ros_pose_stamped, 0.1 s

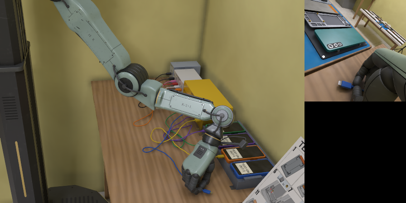R 499 -439 -2, 7 -7 -100, -88 -48 -3, 0, tips 19 47 129, 26 63 130, 8 53 86, -13 49 76. Base. Camera 127 -1262 830, 20 85 -49, 98 -20 5
pose: {position: {x: 0.4991, y: -0.4394, z: -0.0020}, orientation: {x: 0.859, y: -0.510, z: 0.046, w: 0.011}}
gripper: {position: 0.0000}
thumb: {thumb_x: 0.0187, thumb_y: 0.0470, thumb_z: 0.1287}
index: {index_x: 0.0255, index_y: 0.0629, index_z: 0.1299}
middle: {middle_x: 0.0084, middle_y: 0.0526, middle_z: 0.0858}
ring: {ring_x: -0.0134, ring_y: 0.0490, ring_z: 0.0759}
base: {forward: 0.0000, left: 0.0000, turn_left: 0.000}

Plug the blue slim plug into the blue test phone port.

pose: {position: {x: 0.4998, y: -0.4393, z: -0.0026}, orientation: {x: 0.859, y: -0.509, z: 0.046, w: 0.011}}
gripper: {position: 0.0116}
thumb: {thumb_x: 0.0222, thumb_y: 0.0337, thumb_z: 0.1292}
index: {index_x: 0.0234, index_y: 0.0790, index_z: 0.1305}
middle: {middle_x: 0.0075, middle_y: 0.0527, middle_z: 0.0888}
ring: {ring_x: -0.0133, ring_y: 0.0481, ring_z: 0.0789}
